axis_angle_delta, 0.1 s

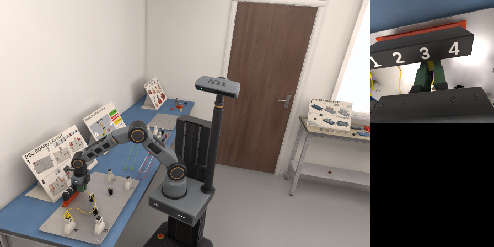R 382 -407 66, 1 -4 -100, -96 -28 0, 10. Base. Camera 1106 553 987, -82 -40 -41, -47 88 7

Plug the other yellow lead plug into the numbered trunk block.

position: 0.3 -0.9 0.0; rotation: -0.80 -0.45 -0.41 0.1; gripper: 0.0
base: 0.0 0.0 0.0
